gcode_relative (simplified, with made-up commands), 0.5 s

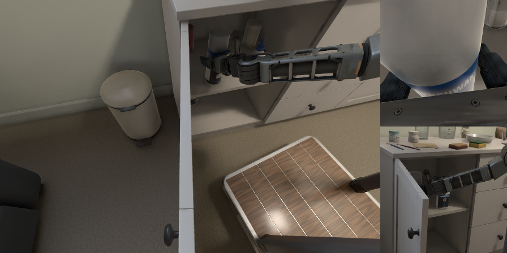R 742 166 105, 91 0 -41, 0 -100 0, 88. Camera 241 504 554, 47 -22 -85, -43 -90 -1

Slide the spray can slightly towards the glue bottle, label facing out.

G91 G1 X-0.2 Y-0.3 Z-0.3 A0.0 B0.2 C-0.1 S70.7
